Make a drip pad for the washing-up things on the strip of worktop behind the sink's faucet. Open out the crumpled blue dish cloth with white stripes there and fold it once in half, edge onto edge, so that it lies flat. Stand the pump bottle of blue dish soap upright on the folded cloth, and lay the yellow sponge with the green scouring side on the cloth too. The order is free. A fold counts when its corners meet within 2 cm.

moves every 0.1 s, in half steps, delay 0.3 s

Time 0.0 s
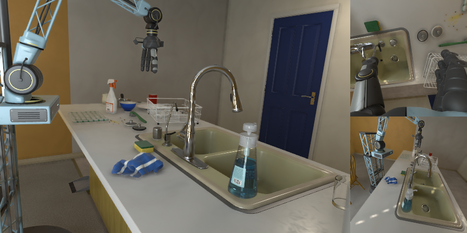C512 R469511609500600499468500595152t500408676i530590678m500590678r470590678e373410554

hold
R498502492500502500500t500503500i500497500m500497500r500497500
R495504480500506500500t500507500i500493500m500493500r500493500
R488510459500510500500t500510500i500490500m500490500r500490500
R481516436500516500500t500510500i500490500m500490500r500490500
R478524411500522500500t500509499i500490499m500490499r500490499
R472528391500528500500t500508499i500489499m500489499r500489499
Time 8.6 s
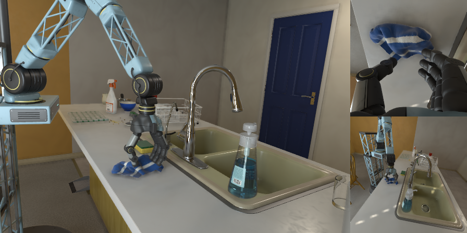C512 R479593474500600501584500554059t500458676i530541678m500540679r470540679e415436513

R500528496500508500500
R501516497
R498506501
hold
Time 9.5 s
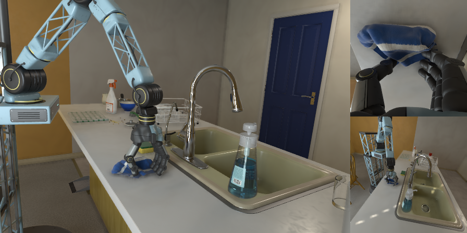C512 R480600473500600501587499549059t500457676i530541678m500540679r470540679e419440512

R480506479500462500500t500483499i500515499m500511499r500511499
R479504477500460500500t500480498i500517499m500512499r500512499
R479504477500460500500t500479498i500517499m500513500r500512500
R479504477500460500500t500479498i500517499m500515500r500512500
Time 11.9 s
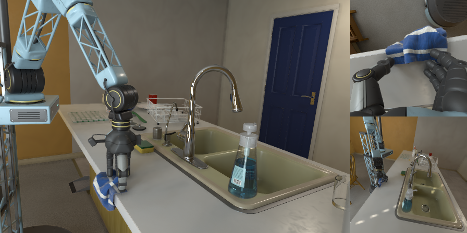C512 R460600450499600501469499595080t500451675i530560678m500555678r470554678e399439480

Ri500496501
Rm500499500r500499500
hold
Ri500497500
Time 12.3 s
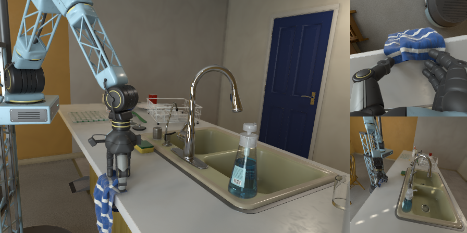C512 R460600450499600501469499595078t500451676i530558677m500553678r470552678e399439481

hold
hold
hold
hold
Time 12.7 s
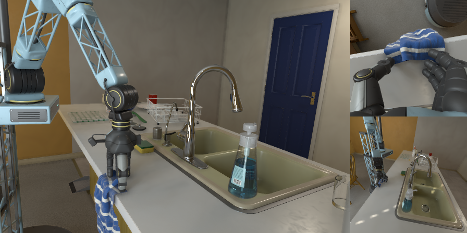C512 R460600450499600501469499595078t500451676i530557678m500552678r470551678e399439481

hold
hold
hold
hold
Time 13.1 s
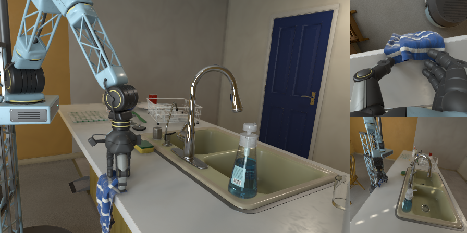C512 R460600450499600500469499595078t500451676i530556678m500552678r470551678e399439481

hold
hold
hold
hold
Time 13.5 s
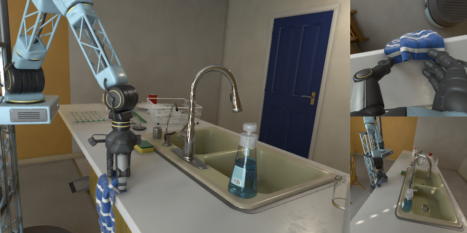C512 R460600450499600500469499595078t500451676i530556678m500552678r470551678e399439481

hold
hold
hold
hold
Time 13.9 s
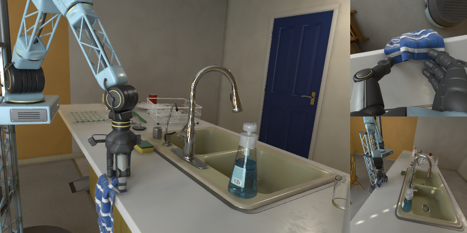C512 R460600450499600500469499595078t500451676i530556678m500552678r470551678e399439481

hold
hold
hold
hold
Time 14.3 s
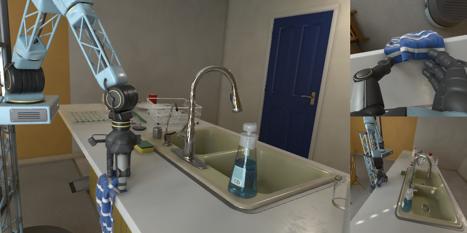C512 R460600450499600500469499595078t500451676i530556678m500552678r470551678e399439481

hold
hold
hold
hold
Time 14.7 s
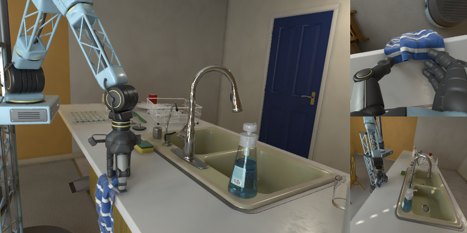C512 R460600450499600500469499595078t500451676i530556678m500552678r470551678e399439481

hold
hold
hold
R507504505t500496500i500501500m500503500r500503500
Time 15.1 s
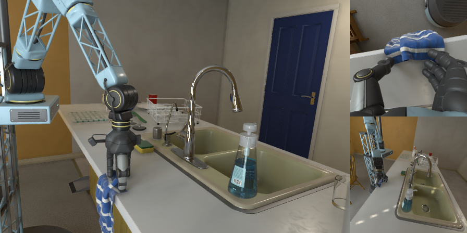C512 R460600450499600500469499595078t500451676i530556678m500552678r470551678e399439481

R519504511t500486501i500508501m500511501r500511501
R538504522t500479500i500515501m500519500r500519500
R554504531t500479499i500516500m500518499r500518499
R563504538t500478498i500514499m500511499r500512499
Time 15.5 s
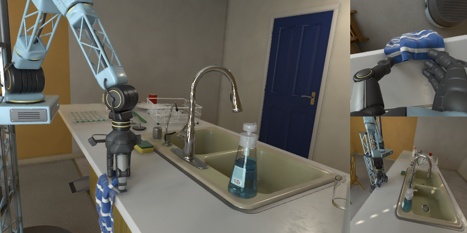C512 R461600451499600500469499595080t500450676i530556678m500553678r470553678e399439481

R564504539t500482497i500509499
R564502539t500486498i500506500
R567502540t500492498i500503500
R567502540t500500499i500501500
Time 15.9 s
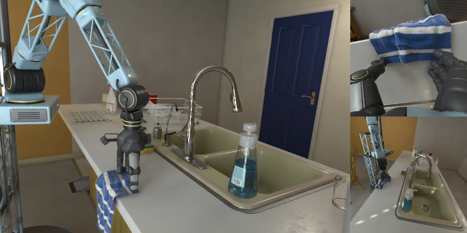C512 R472600457499600501469499595123t500426676i530574678m500572678r470572678e406442484

R566500539t500506501i500498500
R566500539t500507502i500497500
R564500539i500497501
R563502538t500503501i500497501
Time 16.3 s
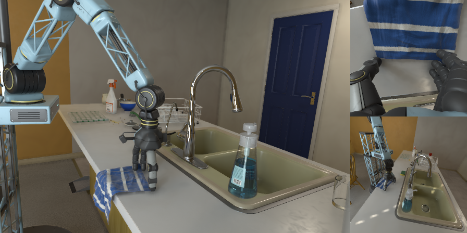C512 R485600465499600501469499595131t500418674i530578678m500572678r470573678e413446488

R561504537i500497501
R552506532i500496500
R538506523498500496500t500501500
R522506513t500502500i500496500
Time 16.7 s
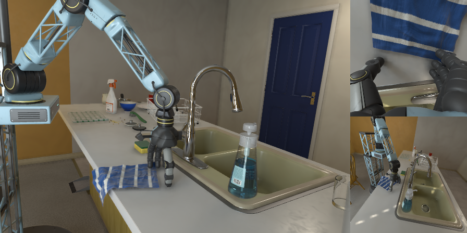C512 R498600472499600501469499595126t500424676i530576678m500572678r470573678e420451493

Ri500496501
R502506499499500498500t500501500
hold
Ri500496502
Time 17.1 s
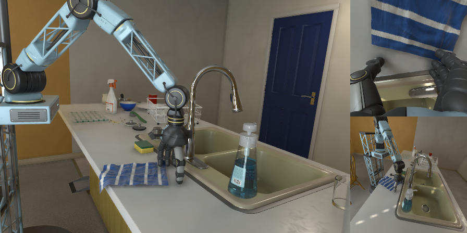C512 R506600477499600501469499595125t500424676i530574677m500572678r470573678e423453494

hold
R500498500500500500500t500500501i500497502m500502500r500501500
R499488498499500498500t500496501i500501502m500505500r500505500
R498472496498502496500t500495500i500503501m500505500
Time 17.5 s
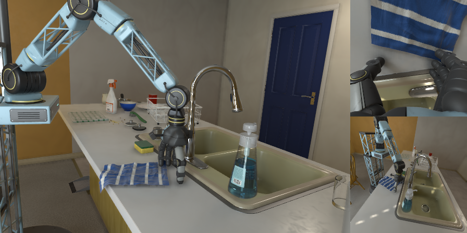C512 R506600477499600501469499595124t500425676i530574678m500572678r470573678e423453494

R492454493498508496500i500505500m500504500
R487444488497516499500i500503499
R483450479498534501500
R479460475500550500500
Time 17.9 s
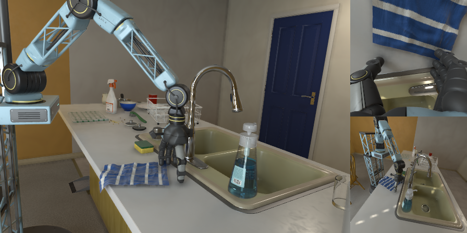C512 R506596477500600501470499595132t500421676i530575679m500577678r470577678e421450495

R474468470500560500500i500501499
R472470467500562500500
R472468467498562501500
R472470467499562503500
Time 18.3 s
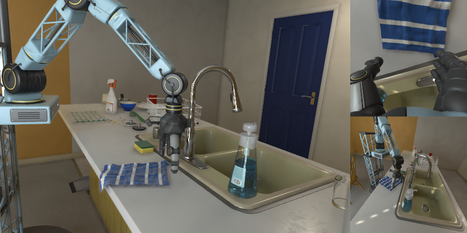C512 R502587472501600500497500600134t500420676i530577679m500578678r470577678e416443498

R472470467500562500500
R472472467500562500500
R472468467500562500500
R473470469500560500500
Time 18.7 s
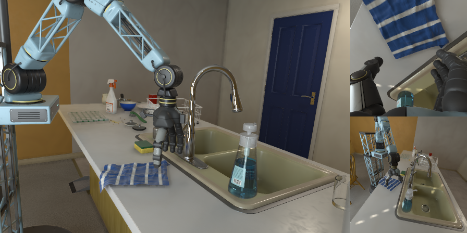C512 R495580465500600499546500589135t500420676i530578678m500578678r470577678e413439502

R474474470500554500500
R479478475498546501500
R486486485498528501500
hold
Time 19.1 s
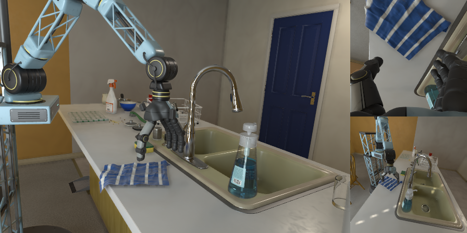C512 R490575459500600499577500564135t500420676i530578678m500578678r470577678e410435505

R500500500501502502500
hold
hold
R493508499500508500500t500502500i500498500m500499500r500499500
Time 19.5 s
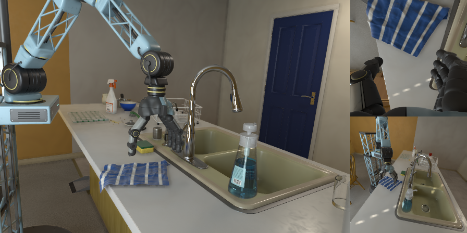C512 R488572456500600499587501550135t500420676i530578678m500578678r470577678e409434506

R482516496499520498500t500506500i500495500m500495500r500495500
R471532492499536498500t500509500i500491500m500492500r500492500
R462542487501548497500t500509500i500495500m500495500r500495500
R457552486502556499500t500502500i500494500m500495500r500495500
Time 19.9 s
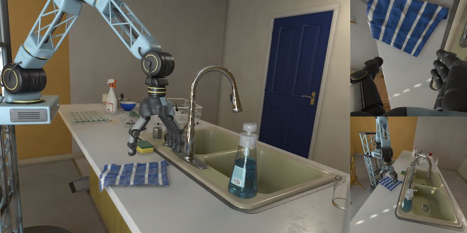C512 R487573456499600499589501546134t500421676i530577678m500578678r470577678e409434506

R457554486502558499500m500495500r500496500
R467550492502548499500t500499500m500496500
R478544496499534498500t500502500
R487540496499518498500t500501500i500498500m500499500
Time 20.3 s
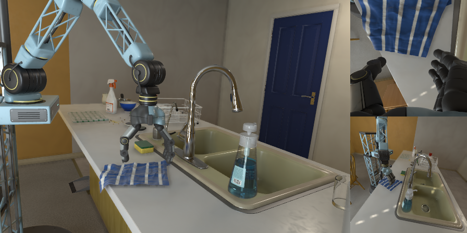C512 R479582453500600500599500512119t500428676i530570678m500570678r470570678e412436506

R490538498500506500500t500506501i500496501m500496501r500496501
R495536498t500502500i500499500m500499500r500499500
R498536501t500504500i500498500m500498500r500498500
R500532500t500500499i500502500m500501500r500501500
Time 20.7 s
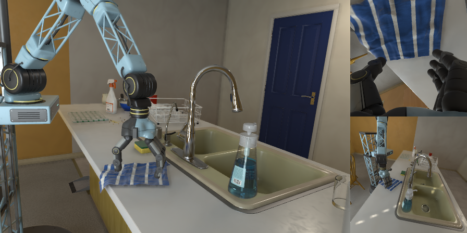C512 R475592452501600500600499491116t500428676i530567678m500567678r470568678e415439505

R500526500
R500514500t500499500
Rm500501500
hold
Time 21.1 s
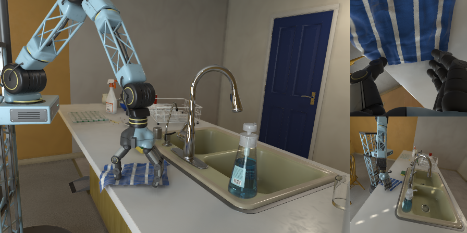C512 R475599452501600500600499491111t500431676i530566678m500566678r470566678e417443503

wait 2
R500502500
R500504500
R499506503500490500500
R496506506500478500500
R494506510500468500500t500501500
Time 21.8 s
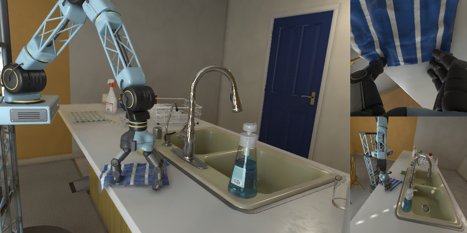C512 R475600452501600500600499491113t500430676i530567678m500567678r470567678e418443502

R492506511500462500500
R491506513500458500500
R491506513500458500500
R491506513500458500500i500499500
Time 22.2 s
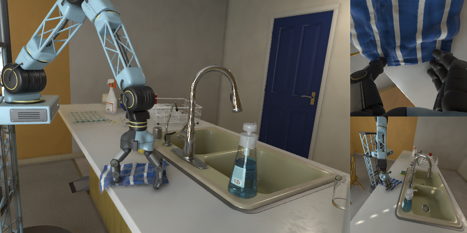C512 R474600453501600500600499507114t500430676i530568678m500567678r470567678e416442501

R491506513500458500500m500499500
R491506513500458500500
R491506513500460500500
R490506512500460500500i500499500
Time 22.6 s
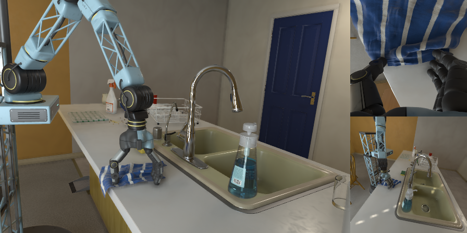C512 R472600456501600500593499536114t500431676i530568678m500568678r470567678e413441498

R488506513500458500500
R487506511500458500500
R487506511500458500500
R485506510500458500500
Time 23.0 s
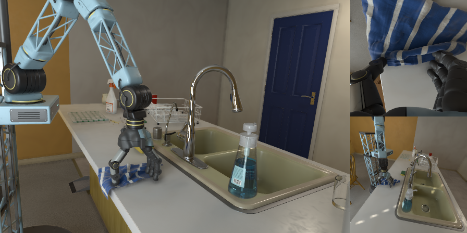C512 R471600458501600500579499561113t500431676i530567678m500567678r470567678e410439495

R484506508500458500500
R482506509500460500500
R481506507500460500500
R479506506500458500500
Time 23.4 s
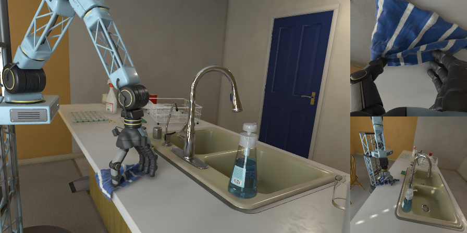C512 R468600461501600500555499583113t500431676i530567678m500567678r470567678e407438492

R478506504500458500500
R476506505500458500500
R476506505500458500500
R475506504500458500500
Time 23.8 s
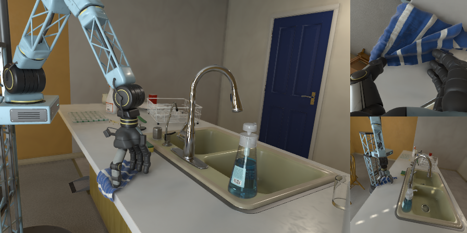C512 R465600462501600501533499594113t500431676i530567678m500567678r470567678e403437489

R474506502500460500500m500499500
R472506503500460500500
R472506503500458500500
R472506503498460501500t500501501i500498501
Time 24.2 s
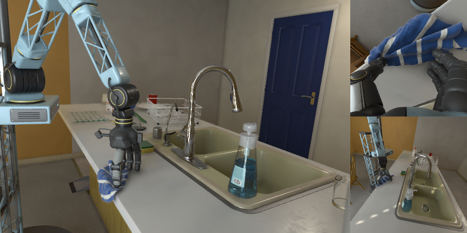C512 R459600463501600501501499600113t500431676i530567678m500567678r470567678e398436485

R474506502498464501500
R483506502500474500500
hold
R496506502
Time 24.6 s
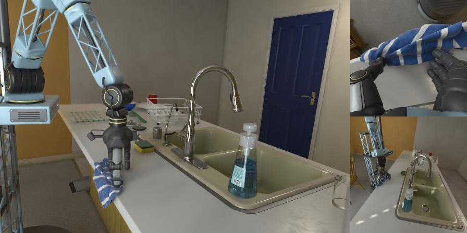C512 R455600463500600501477499597113t500431676i530567678m500567678r470567678e394435482

hold
Rt500502500m500501501
Rm500501500
hold
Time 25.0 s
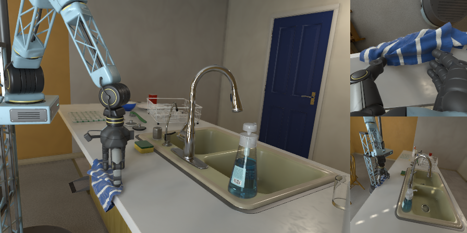C512 R453600463500600501469499595113t500430676i530566678m500566678r470567678e393434481

Ri500500501
Ri500500501
Ri500499500
Rt500501500i500500499
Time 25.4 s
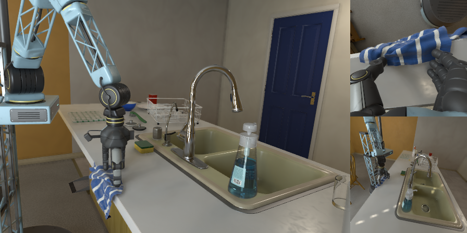C512 R453600463500600501469499595113t500431676i530566678m500567678r470567678e393434481

hold
R508506507
R520506513
R538506523
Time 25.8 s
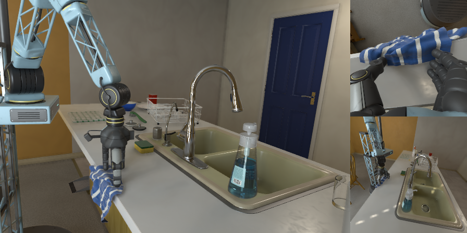C512 R453600463500600501469499595113t500431676i530567678m500567678r470567678e393434481

R553506534i500500501
R563506540t500501500
R567506540500500500500i500500501
R567506540m500499501
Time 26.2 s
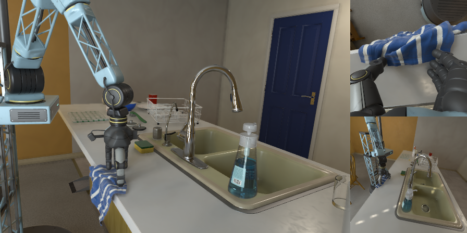C512 R458600466500600501469499595113t500431676i530567678m500568678r470567678e397436483

R568506542
R568506542
R568506542m500499500
R568506542t500501500i500499500
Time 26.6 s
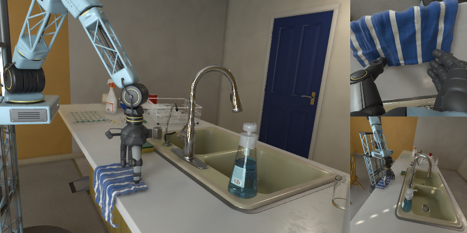C512 R472600474500600501469499595113t500431676i530568678m500568678r470567678e405439488

R568506542
R567506540
R562506539
R549506531
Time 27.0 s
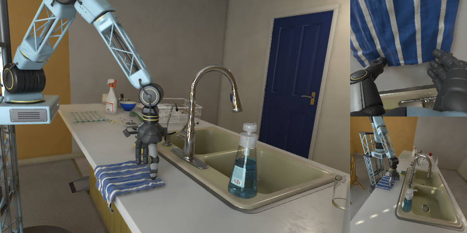C512 R485600482500600501469499595113t500431676i530567678m500567678r470567678e413444492

R533506522
R519506511
hold
hold
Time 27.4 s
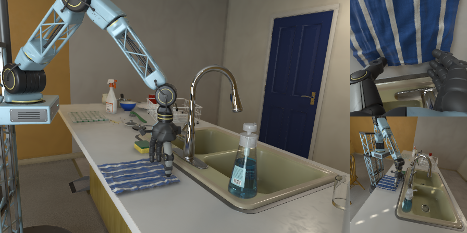C512 R497600489499600501469499595113t500431676i530567678m500567678r470567678e418448495

Rt500501500
R500498500500500500500i500498500m500498500
R500488500t500505500i500495500m500495500r500496500
R500476500t500508500i500492500m500492500r500493500
R491452496t500510500i500490500m500495500r500490500
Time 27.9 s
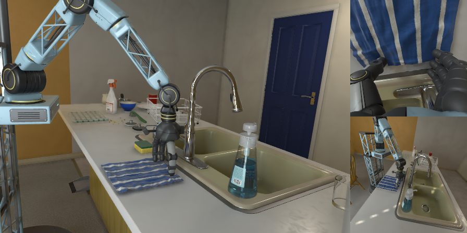C512 R498600490500600501469499595112t500431676i530567678m500567678r470567678e419448495

R482432487i500495500m500495500r500496500
R463426476t500500501i500496500m500495500r500496500
R448434468498500501500t500499500i500498500r500497500
R440440461t500501500
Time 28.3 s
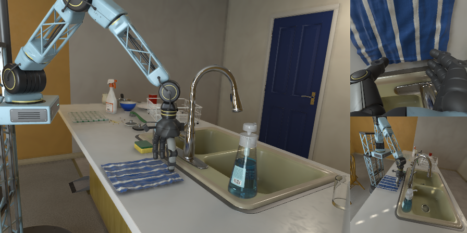C512 R497593489500600501469499595098t500439676i530558678m500560678r470559678e414442496

R439440459t500504500
R439440459500500500500t500507500i500496500m500496500r500497500
R441442462t500501500i500499500m500499500r500500499
R454454471t500501500i500499500m500499500r500499500
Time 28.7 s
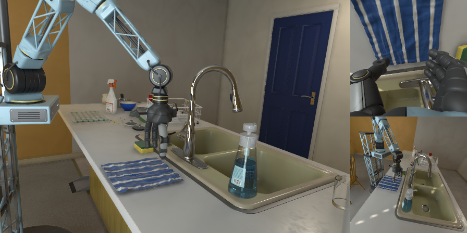C512 R487579482500600500469500595093t500439676i530556678m500556678r470556678e400432496

R468468480i500501500m500501500r500501500
R486484489
R494496496
R500500500m500501500
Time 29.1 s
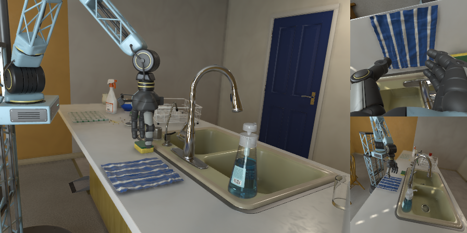C512 R475568475501600500469500595088t500442676i530554678m500554678r470555678e389425496

hold
R500500500500502500500t500501500i500499500m500498500r500499500
R504508504500514500500t500505500i500495500m500495500r500495500
R513516507500526500500t500508500i500492500m500491500r500492500
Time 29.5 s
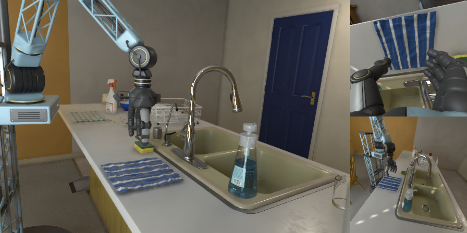C512 R475567474500600500469500595089t500442676i530555678m500555678r470556678e389424496

R521522510500538500500t500511500i500489500m500489500r500489500
R523526511500546500500t500511500i500488500m500488500r500489500
R523528511500550500500t500512500i500488500m500488500r500488500
R524528513500550500500t500512500i500488500m500488500r500488500
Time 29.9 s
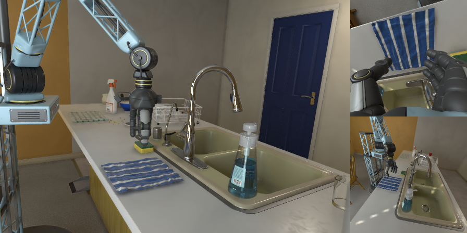C512 R476569475500600500481500598079t500447676i530550678m500549678r470550678e392426497

R524528513500550500500t500512500i500488500m500488500r500488500
R524528513500548500500t500512500i500489500m500490500r500488500
R524528513500548500500t500506500i500495500m500495500r500494500
R521528512500550500500t500506500i500496500m500496500r500495500
